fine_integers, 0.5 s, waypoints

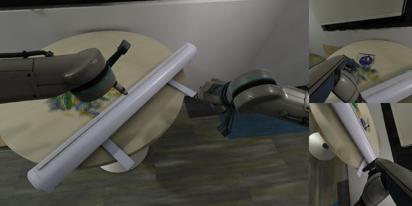R 429 -231 124, 18 -40 -90, 80 59 -9, 65, tips 15 -10 122, 16 103 119, 7 37 87, -9 31 78, -19 32 71. L 497 80 201, 32 -33 -89, -71 -70 0, 93, tips 15 10 122, 21 -104 119, 4 -105 123, -13 -105 119, -29 -101 99. Camera 125 -9 561, 61 -7 -79, -12 -99 0
42897,-23118,12434,12257,24757,-3974,6485,1495,-998,12196,1570,10319,11862,654,3654,8727,-868,3132,7839,-1852,3234,7098,49716,8002,20112,26631,-11180,6494,9310,1484,1005,12183,2146,-10358,11868,426,-10462,12313,-1252,-10526,11937,-2850,-10128,9857

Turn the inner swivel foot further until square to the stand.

done
